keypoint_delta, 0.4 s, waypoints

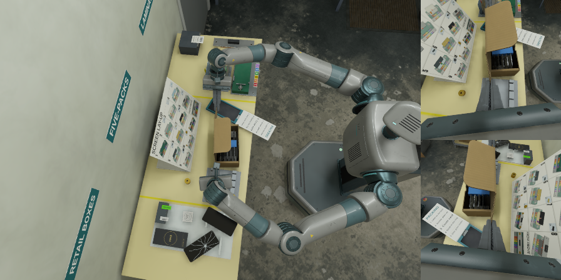R -58 1198 598, -6 87 -49, -99 1 14, 2. L -65 1198 273, -4 87 50, 100 0 8, 2. Base. Camera 1360, -7 94 34, 100 7 0

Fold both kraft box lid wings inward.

R543500485458500505470500515 L544500510456500495468500485 B500500500
